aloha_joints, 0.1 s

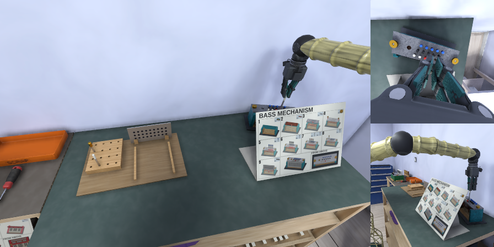R joints 114 52 55 66 -73 -82 21, 874 -595 222, 2 -5 -100, -23 -97 4, 9. Torso joints 687. Base. Head -5 41. Camera 135 -9 694, 75 -7 -65, -9 -100 0
[1.989, 0.911, 0.965, 1.147, -1.277, -1.428, 0.374, 0.08, 0.687, 0.000, 0.000, 0.000, -0.091, 0.712]

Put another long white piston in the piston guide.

[1.957, 0.918, 0.971, 1.154, -1.290, -1.400, 0.380, 0.07, 0.686, 0.000, 0.000, 0.000, -0.091, 0.712]
